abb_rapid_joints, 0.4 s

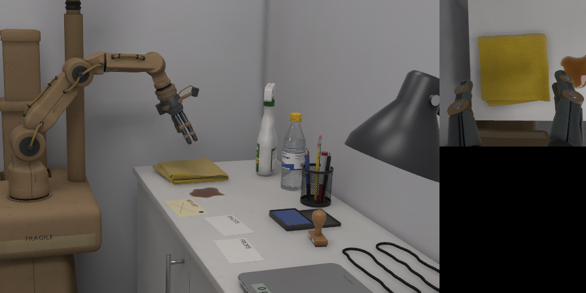R joints -95 29 64 -21 73 73, 26 448 977, -2 42 -91, 100 3 0, 106, tips 0 -64 122, 10 63 123, -10 63 123. Torso joints 339. Camera 1856 -67 1414, -92 31 -24, 32 95 3
MoveAbsJ [-94.8,29.2,63.7,-21.4,72.9,72.9], vmax, fine, tool0;
g_MoveTo 105.9;
Set_thumb [0.0,-63.5,122.3];
Set_index [9.7,62.6,123.2];
Set_middle [-9.7,62.6,123.2];
Set_torso [339.1];

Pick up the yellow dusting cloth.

MoveAbsJ [-94.7,27.8,68.5,-19.9,68.9,73.7], vmax, fine, tool0;
Set_thumb [0.0,-58.6,122.2];
Set_index [9.7,57.6,123.2];
Set_middle [-9.7,57.6,123.2];
